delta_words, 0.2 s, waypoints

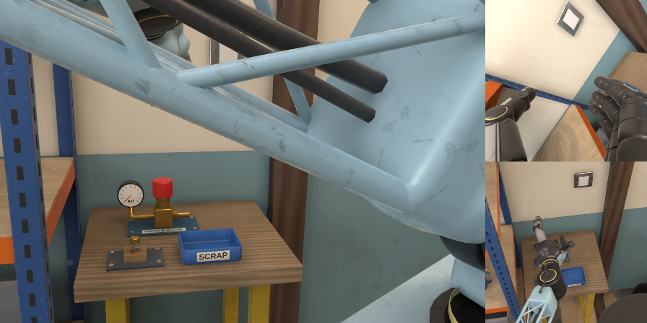R -157 28 806, -17 29 94, 50 85 -17, 105, tips 0 -69 176, 30 59 178, 0 59 178, -30 59 178. Camera 398, 1 25 97, 100 -3 0

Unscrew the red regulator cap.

R right 6 down 11 away 7 tipnear 6 cw 3 tipleft 13 close 18t500509500i500489500m500489500r500489500
